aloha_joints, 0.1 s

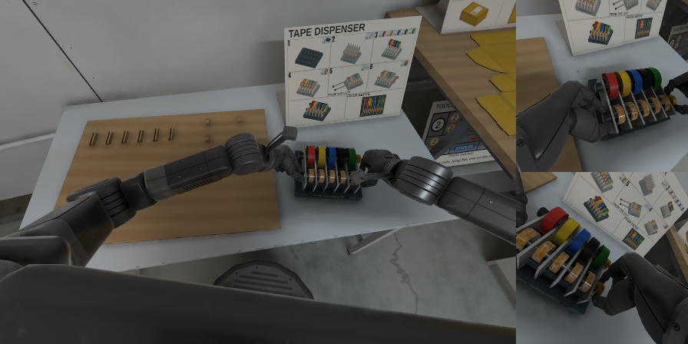R joints 42 62 -67 123 24 -64 63, 416 -242 64, 4 -3 -100, 100 9 4, 10, tips 16 29 124, 15 63 125, 6 45 63, -10 43 56, -22 42 51. L joints 39 25 -64 107 33 -60 92, 407 -65 64, -20 -68 -71, -95 -4 31, 8, tips 15 -30 124, 15 -61 125, 6 -45 62, -10 -42 56, -22 -42 51. Torso joints 298. Base. Head 7 58. Camera 77 7 622, 50 7 -86, 12 -99 -1
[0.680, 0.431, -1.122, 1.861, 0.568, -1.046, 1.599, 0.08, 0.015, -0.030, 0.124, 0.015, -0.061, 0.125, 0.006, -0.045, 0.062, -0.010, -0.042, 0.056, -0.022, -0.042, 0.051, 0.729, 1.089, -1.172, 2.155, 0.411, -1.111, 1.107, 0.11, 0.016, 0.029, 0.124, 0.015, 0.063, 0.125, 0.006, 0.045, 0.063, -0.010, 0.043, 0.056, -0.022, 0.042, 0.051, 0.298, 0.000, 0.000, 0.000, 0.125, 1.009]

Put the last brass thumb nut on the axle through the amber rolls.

[0.529, 0.447, -1.147, 1.952, 0.071, -0.916, 1.655, 0.00, 0.016, -0.044, 0.120, 0.017, -0.047, 0.121, 0.006, -0.045, 0.062, -0.010, -0.042, 0.056, -0.022, -0.042, 0.051, 0.838, 1.027, -1.169, 2.056, 0.700, -1.219, 0.955, 0.00, 0.017, 0.043, 0.120, 0.017, 0.050, 0.121, 0.006, 0.045, 0.063, -0.011, 0.042, 0.056, -0.021, 0.041, 0.051, 0.297, 0.000, 0.000, 0.000, 0.122, 1.008]
